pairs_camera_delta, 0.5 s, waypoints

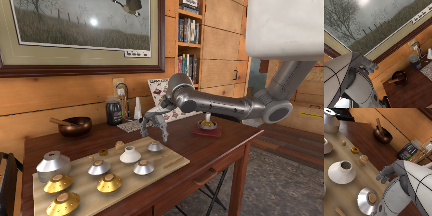R -31 114 645, 1 97 25, -80 -14 58, 85, tips 10 0 134, 26 101 135, 7 102 136, -11 44 71. L -290 -385 482, 0 97 25, 62 20 -76, 104, tips 9 10 133, 25 -112 135, 7 -113 135, -11 -113 131. Camera 351, 0 -97 -25

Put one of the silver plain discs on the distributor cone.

R: position x=+1 y=+4 z=+2 rotation rx=-0.1 ry=-0.1 rz=+0.3 grip=-1 thumb thumb_x=+0 thumb_y=+1 thumb_z=+0 index index_x=+0 index_y=+0 index_z=+0 middle middle_x=+0 middle_y=-1 middle_z=+0 ring ring_x=+0 ring_y=+0 ring_z=+0 | L: position x=+0 y=+0 z=+0 rotation rx=+0.0 ry=+0.0 rz=+0.1
